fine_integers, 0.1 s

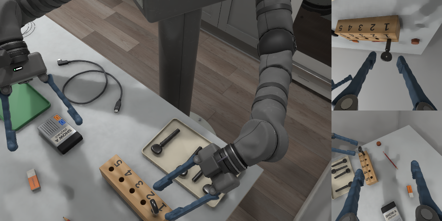R 343 -507 246, 75 1 -66, 3 -100 2, 124. L 549 -321 123, -7 -85 -53, 100 -7 -2, 56. Camera 760 -433 795, -52 26 -81, 44 90 1
34316,-50706,24564,28561,637,12904,12400,54918,-32127,12276,16691,15713,-9489,5639

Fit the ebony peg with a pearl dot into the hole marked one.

34318,-50703,24570,28557,633,12897,12400,55176,-28686,16476,16716,15711,-9529,5639
